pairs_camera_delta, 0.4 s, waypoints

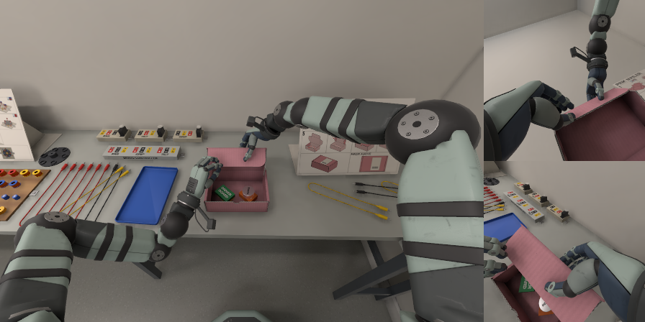R 6 -24 651, -43 83 35, -25 -48 84, 45, tips 14 9 104, 17 64 105, 4 69 105, -11 65 102. L -70 19 602, 56 -39 73, 1 89 46, 8, tips 9 -28 104, 18 -44 105, 3 -53 105, -10 -56 103. Base. Head 0 47. Camera 1446, 0 -68 -73

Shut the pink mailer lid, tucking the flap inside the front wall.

R: position x=-1 y=+31 z=-10 rotation rx=+16.0 ry=+0.0 rz=-0.1 grip=-6 thumb thumb_x=-2 thumb_y=+6 thumb_z=+0 index index_x=+0 index_y=+0 index_z=+0 middle middle_x=+0 middle_y=+0 middle_z=+0 ring ring_x=+0 ring_y=+1 ring_z=+0 | L: position x=-77 y=+32 z=-33 rotation rx=-4.5 ry=-2.4 rz=+3.9 grip=+16 thumb thumb_x=+3 thumb_y=+8 thumb_z=+1 index index_x=+0 index_y=-14 index_z=+0 middle middle_x=+0 middle_y=-8 middle_z=+0 ring ring_x=+0 ring_y=-6 ring_z=-1 | base forward=+0 left=+0 turn_left=+0.0
